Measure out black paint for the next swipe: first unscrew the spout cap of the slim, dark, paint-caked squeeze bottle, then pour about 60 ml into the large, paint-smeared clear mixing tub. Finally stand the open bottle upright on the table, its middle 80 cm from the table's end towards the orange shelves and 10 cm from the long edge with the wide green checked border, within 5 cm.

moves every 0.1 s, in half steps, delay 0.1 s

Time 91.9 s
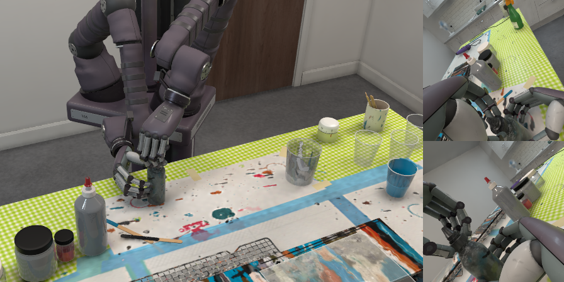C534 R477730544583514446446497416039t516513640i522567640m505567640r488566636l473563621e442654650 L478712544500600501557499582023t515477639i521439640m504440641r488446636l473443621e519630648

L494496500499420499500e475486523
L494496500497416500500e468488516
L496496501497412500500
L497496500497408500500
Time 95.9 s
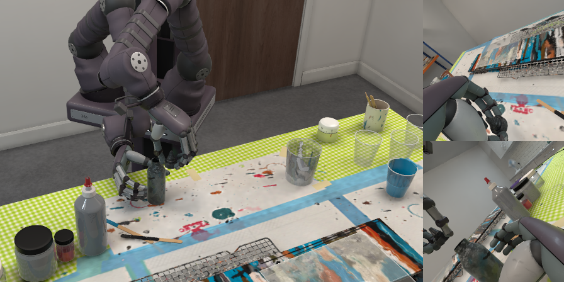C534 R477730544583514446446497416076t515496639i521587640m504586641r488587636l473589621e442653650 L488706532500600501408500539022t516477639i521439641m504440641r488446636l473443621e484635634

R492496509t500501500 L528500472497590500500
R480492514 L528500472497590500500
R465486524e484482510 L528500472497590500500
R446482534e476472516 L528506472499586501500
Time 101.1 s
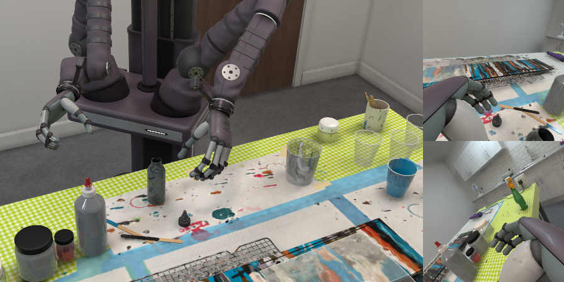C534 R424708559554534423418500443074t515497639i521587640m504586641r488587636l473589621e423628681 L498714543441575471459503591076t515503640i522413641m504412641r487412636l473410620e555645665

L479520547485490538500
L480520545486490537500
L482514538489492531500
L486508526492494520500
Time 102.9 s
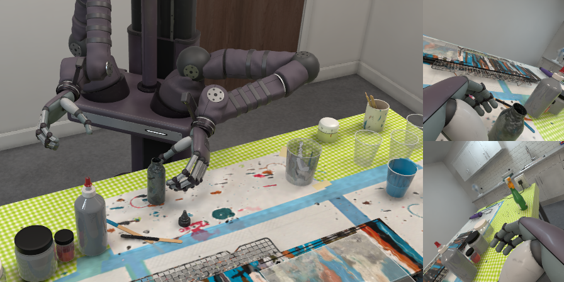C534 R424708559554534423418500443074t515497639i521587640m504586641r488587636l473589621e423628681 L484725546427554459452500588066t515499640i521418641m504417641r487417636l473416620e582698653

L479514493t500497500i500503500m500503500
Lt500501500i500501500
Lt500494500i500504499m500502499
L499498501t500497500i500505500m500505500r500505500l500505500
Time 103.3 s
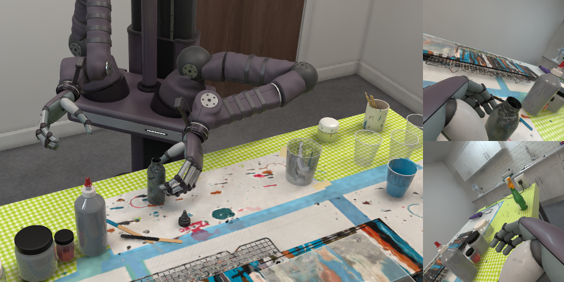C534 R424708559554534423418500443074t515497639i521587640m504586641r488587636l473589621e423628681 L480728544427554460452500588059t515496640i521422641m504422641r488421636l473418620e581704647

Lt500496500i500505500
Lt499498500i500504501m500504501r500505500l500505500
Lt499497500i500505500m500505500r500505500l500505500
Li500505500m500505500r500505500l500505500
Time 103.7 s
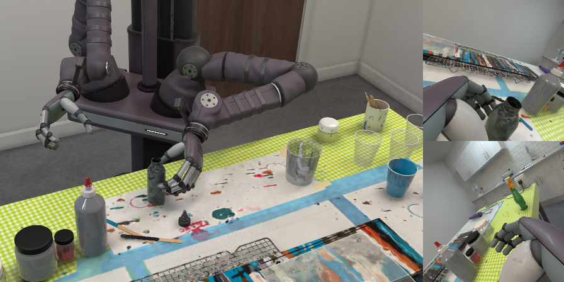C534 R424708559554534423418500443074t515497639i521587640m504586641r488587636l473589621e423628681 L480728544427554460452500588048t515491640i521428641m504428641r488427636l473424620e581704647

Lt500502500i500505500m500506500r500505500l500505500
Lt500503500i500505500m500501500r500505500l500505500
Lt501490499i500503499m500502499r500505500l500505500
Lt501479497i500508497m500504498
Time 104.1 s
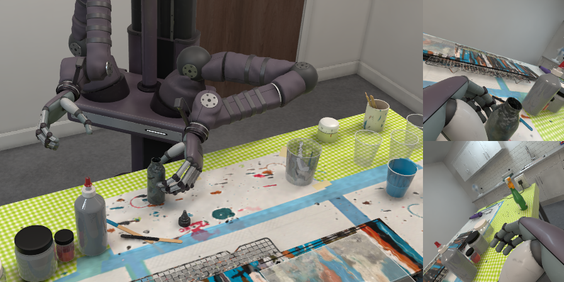C534 R424708559554534423418500443074t515497639i521587640m504586641r488587636l473589621e423628681 L480728544427554459452500588045t515493640i521434641m504432641r488434636l473431620e581704647

Lt502472495i499512495m500506497
Lt501476496i499514495m500508497
Lt501475495i499517495m500511497r500504499l500503500
hold
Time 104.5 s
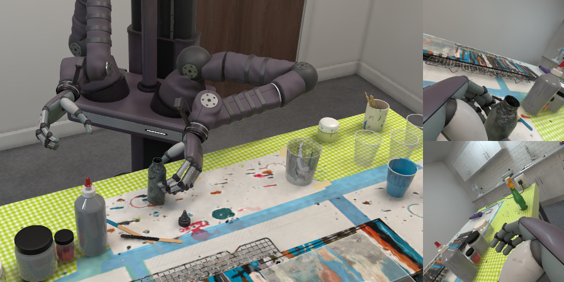C534 R424708559554534423418500443074t515497639i521587640m504586641r488587636l473589621e423628681 L480728544427554460452500588040t516487639i521433640m504432640r487435636l473433620e581704647

Lt501474495
hold
hold
L499478501
L499454501
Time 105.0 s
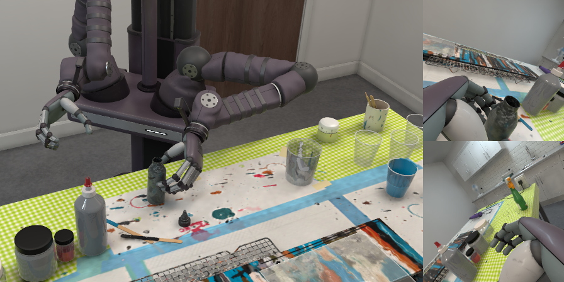C534 R424708559554534423418500443074t515497639i521587640m504586641r488587636l473589621e423628681 L480728544427554460452500588040t516488639i521434640m504433641r487437636l473436620e581704647

L499420501
L500396503e490408518
L506374506501500499500e483384531
L516366510503500497500e479372550
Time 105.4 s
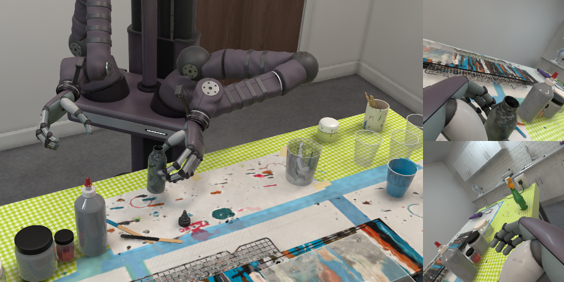C534 R424708559554534423418500443074t515497639i521587640m504586641r488587636l473589621e423628681 L480716543427554460452500588040t515488639i521434640m504433641r487437636l473436620e580696648

L545376520508502491500e475364582
L577396531513504484500e471372606
L605422539518504479500e475402613
L618442546521506476500t500474495r501503499e485444598
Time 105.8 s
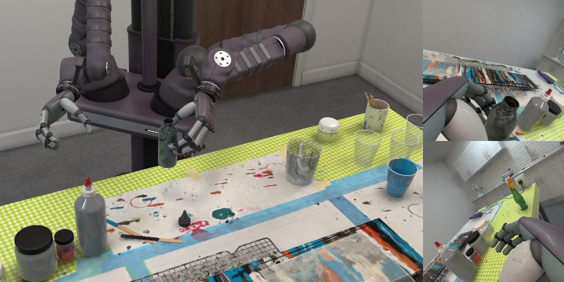C534 R424708559554534423418500443074t515497639i521587640m504586641r488587636l473589621e423628681 L488698546429560463453498588040t515488639i521434640m504433641r487437636l473436620e577675659

L623456549525506474500e499484572
L628462550525508474500e507508552
L629468552527508473500e512518537
L632474552527508473500e510518527
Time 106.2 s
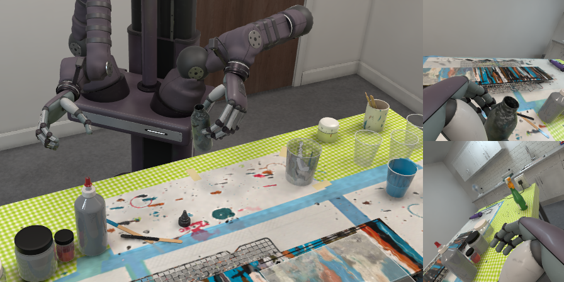C534 R424708559554534423418500443074t515497639i521587640m504586641r488587636l473589621e423628681 L506692553437572472454494589040t515488639i521434640m504433641r488437636l473436620e576669673

L633482550527508473500e507514521
L636490550527508473500t502471494l500502500e504508518
L636498550527508473500e501504516
L636504550528506472500e500500511
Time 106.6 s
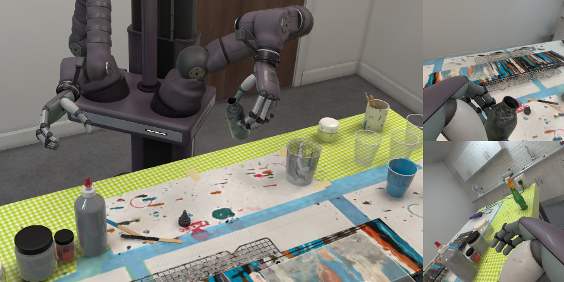C534 R424708559554534423418500443074t515497639i521587640m504586641r488587636l473589621e423628681 L531689562449585487457488589040t515488639i521434640m504433641r488437636l473437620e577671678

L635510549528506472500e499498510
L635516549527506473500e499496507
L633522547527506473500e499496507
L633528547527506473500e497496506
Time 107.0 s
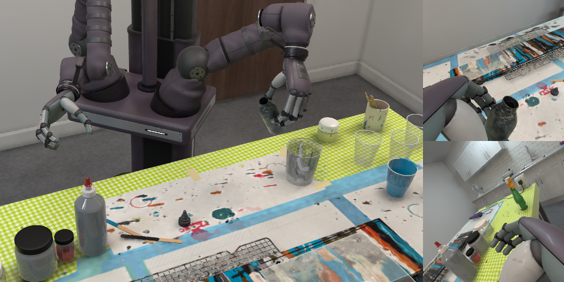C534 R424708559554534423418500443074t515497639i521587640m504586641r488587636l473589621e423628681 L553691570462592501458481589040t515488639i521434640m504433641r488437636l473438620e577671680

L632532546527506473500e497496503
L629532546527506473500e497496503
L616530542522506474500e497496500
L599526536520504477500e499498499
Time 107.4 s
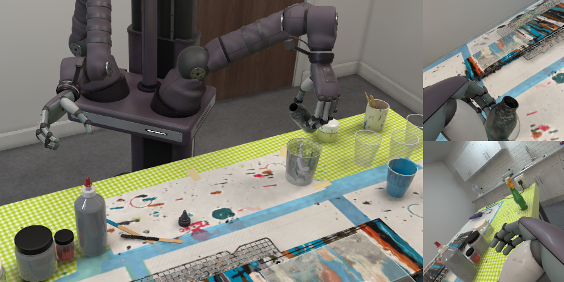C534 R424708559554534423418500443074t515497639i521587640m504586641r488587636l473589621e423628681 L575697578476596516458475587040t515488639i521434640m504433641r488437636l473438620e577670681

L574520528514504483500
L554512522511502489500
L531506514507502493500
hold
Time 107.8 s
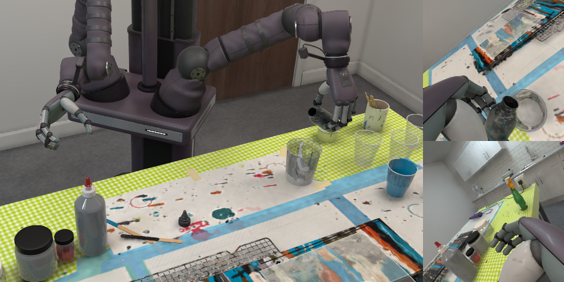C534 R424708559554534423418500443074t515497639i521587640m504586641r488587636l473589621e423628681 L587700582484596524457472586040t515488639i521434640m504433641r488437636l473438620e577670681

hold
hold
hold
hold
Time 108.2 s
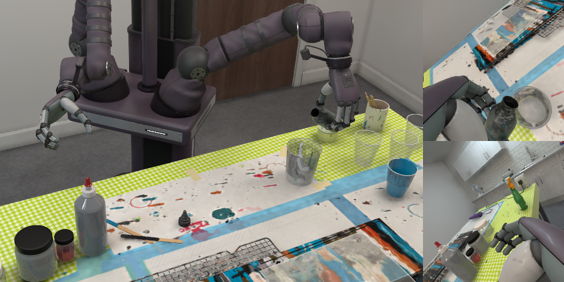C534 R424708559554534423418500443074t515497639i521587640m504586641r488587636l473589621e423628681 L589701583486596526457471585040t515488639i521434640m504433641r488437636l473438620e576670681

hold
L496510499503502491500
L493524499507504484500
L490540496514508474500
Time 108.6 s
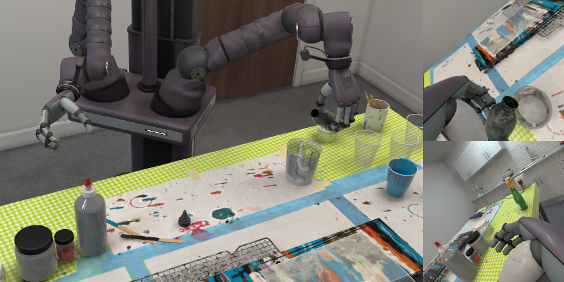C534 R424708559554534423418500443074t515497639i521587640m504586641r488587636l473589621e423628681 L589702583488596526457471585040t515488639i521434640m504433641r488437636l473438620e576670680

L489548494520508469500e490480479
L487546493524508465500
L489538494525506463500
L491524497527504462500
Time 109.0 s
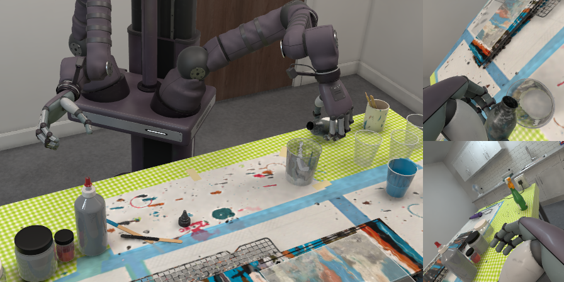C534 R424708559554534423418500443074t515497639i521587640m504586641r488587636l473589621e423628681 L588709582505593536455469584040t515488639i521434640m504433641r488437636l473438620e575667678

L493512499528502463500
L493502499528502463500
L494494497528502463500e464460448
L493490499528500463500
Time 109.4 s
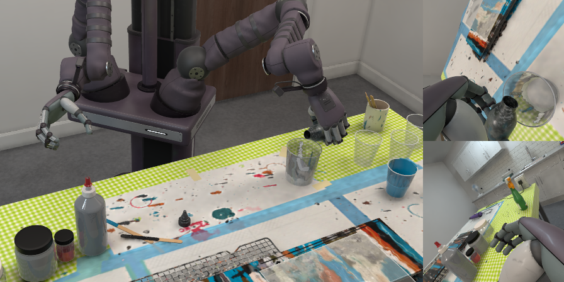C534 R424708559554534423418500443074t515497639i521587640m504586641r488587636l473589621e423628681 L588711582523583550450466580040t515488639i521434640m504433641r488437636l473438620e570659671

L493486499528500463500
L493484499525500466500
L494484500521500470500
L497488500514500480500
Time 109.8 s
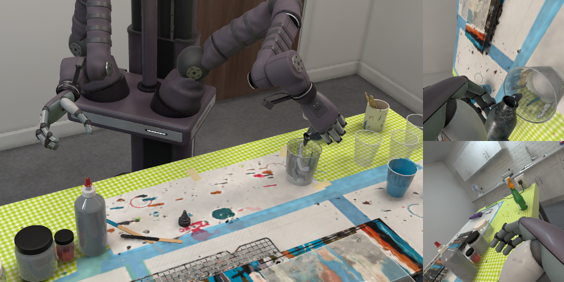C534 R424708559554534423418500443074t515497639i521587640m504586641r488587636l473589621e423628681 L588709582539569562443465574040t516488639i521434640m504433641r488437636l473438620e564653662

hold
L499496501
hold
hold
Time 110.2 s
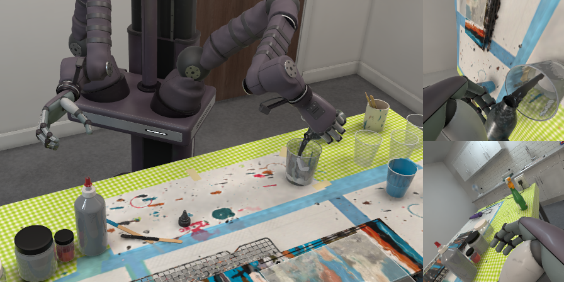C534 R424708559554534423418500443074t515497639i521587640m504586641r488587636l473589621e423628681 L589708582543563565441465573040t516488639i521434640m504433641r488437635l473438620e561652659

hold
hold
hold
hold
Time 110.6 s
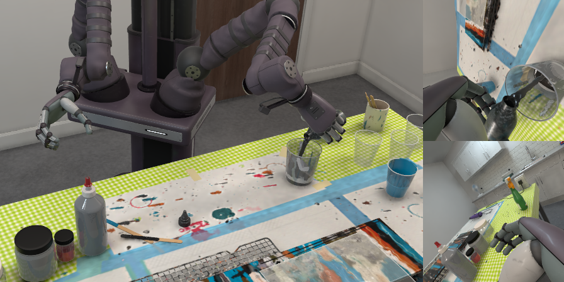C534 R424708559554534423418500443074t515497639i521587640m504586641r488587636l473589621e423628681 L589708582543563565441465573040t516488639i521434640m504433641r488437635l473438620e561652658

hold
hold
hold
hold
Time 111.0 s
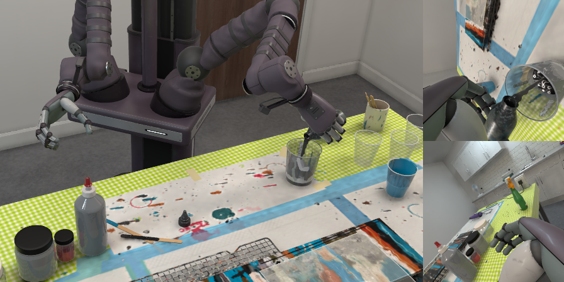C534 R424708559554534423418500443074t515497639i521587640m504586641r488587636l473589621e423628681 L589708582543563565441465573040t516488639i521434640m504433641r488437635l473438620e561652658

hold
hold
hold
hold
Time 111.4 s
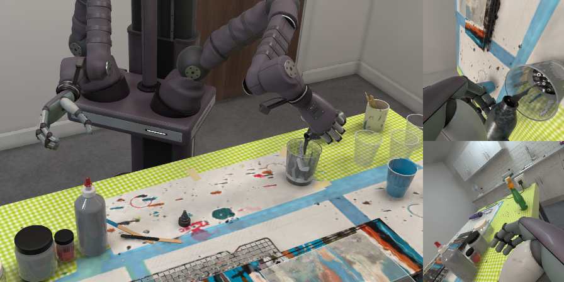C534 R424708559554534423418500443074t515497639i521587640m504586641r488587636l473589621e423628681 L589708582543563565441465573040t516488639i521434640m504433641r488437635l473438620e561652658

hold
hold
hold
hold
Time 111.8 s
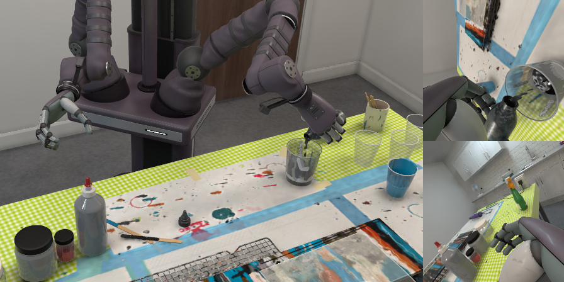C534 R424708559554534423418500443074t515497639i521587640m504586641r488587636l473589621e423628681 L589708582543563565441465573040t516488639i521434640m504433641r488437635l473438620e561652658

hold
hold
L499498504499500501500
L499502504490500513500
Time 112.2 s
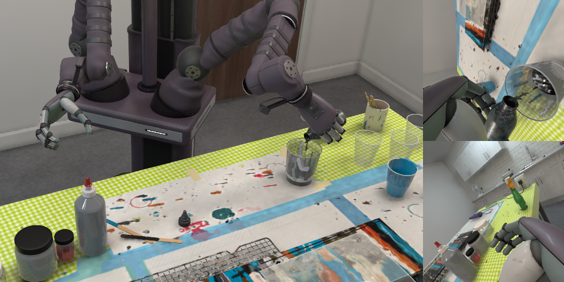C534 R424708559554534423418500443074t515497639i521587640m504586641r488587636l473589621e423628681 L589708582543563565441465573040t516488639i521434640m504433641r488437635l473438620e561652658

L503506506482500524500e524516538
L504508507473500533500
L506506508469500537500
L504502507468500538500
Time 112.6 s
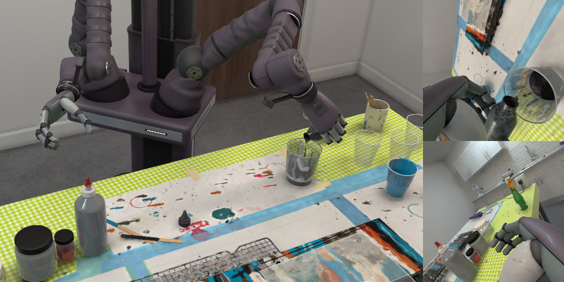C534 R424708559554534423418500443074t515497639i521587640m504586641r488587636l473589621e423628681 L589710582534574558445465576040t516488639i521434640m504433641r488437635l473438620e564653663

L503496506469500540500
L501490504471500538500e540548554
L501486504471500538500
L500482503471500538500
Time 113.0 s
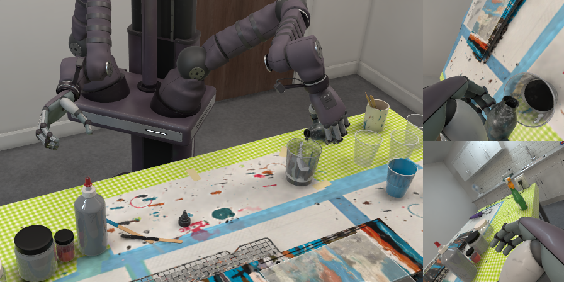C534 R424708559554534423418500443074t515497639i521587640m504586641r488587636l473589621e423628681 L588711582517588544453468582040t516488639i521434640m504433641r488437635l473438620e570659672

L501482504471500538500
L500482503472500534500
L501486504478500528500
L500490503485500518500
